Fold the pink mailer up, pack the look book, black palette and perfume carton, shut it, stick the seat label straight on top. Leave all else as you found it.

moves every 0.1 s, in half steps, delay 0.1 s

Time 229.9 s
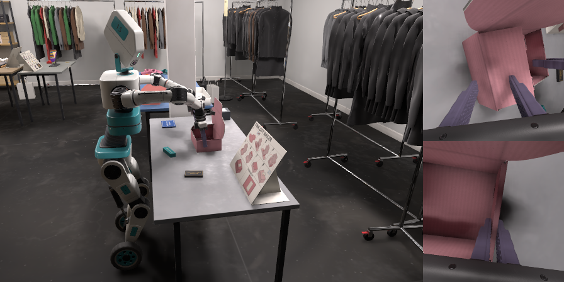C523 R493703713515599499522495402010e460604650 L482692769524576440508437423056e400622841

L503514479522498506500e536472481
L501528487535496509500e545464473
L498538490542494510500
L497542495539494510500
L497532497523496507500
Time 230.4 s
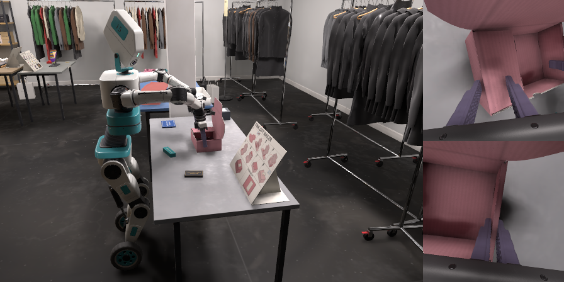C523 R493703713515599498521495402010e460604651 L482696766521592468515465408048e412612833

hold
L500512500499500501497
L500508500499500501509
hold
L501506499500500500490
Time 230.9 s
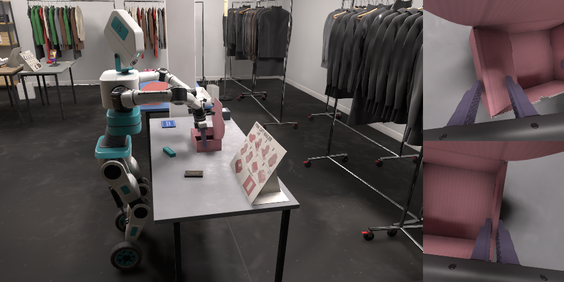C523 R493703713515599498521495402010e460604650 L482698766520594471516468407047e413612832

hold
L500504500499500501490
L500504500499500501490
L501502493497502500507
hold
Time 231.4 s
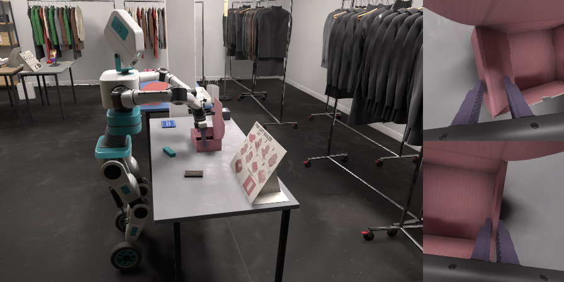C523 R493703713515599498521495402010e460604650 L481698767520594472516469406040e413612832

hold
hold
hold
hold
L499516501517498505490
L496528504537494509490
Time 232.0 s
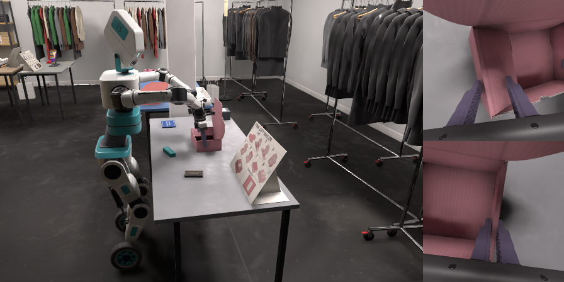C523 R493703713515599498521495402010e460604650 L481699766520594473516469406048e415612830

L498526509546492511492
L498520514549492511500
L498512517549494511500
L500504518542494510461
L500500518524496506500
